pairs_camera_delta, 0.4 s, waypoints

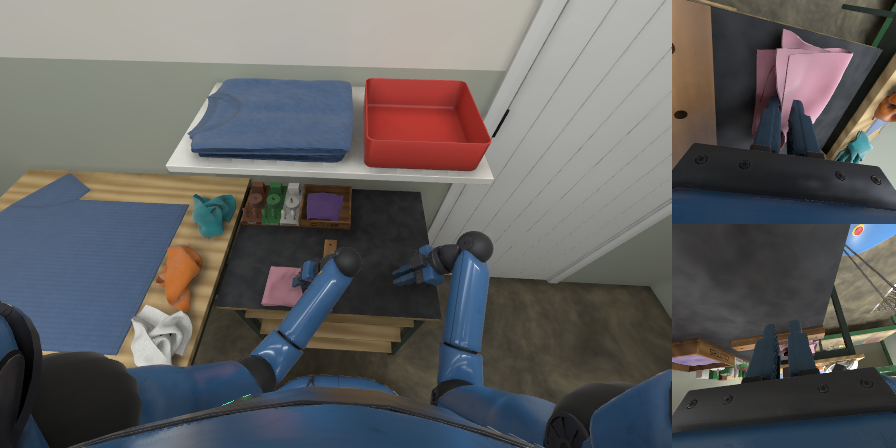R 177 151 759, -60 44 67, -5 81 -58, 15. L -111 178 816, -61 38 69, -79 -34 -51, 14. Head 3 54. Camera 794, 0 -58 -81

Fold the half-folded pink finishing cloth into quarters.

L: position x=+23 y=-8 z=-17 rotation rx=+2.6 ry=+5.9 rz=-1.7 | head pan=+0.1 tilt=+0.0
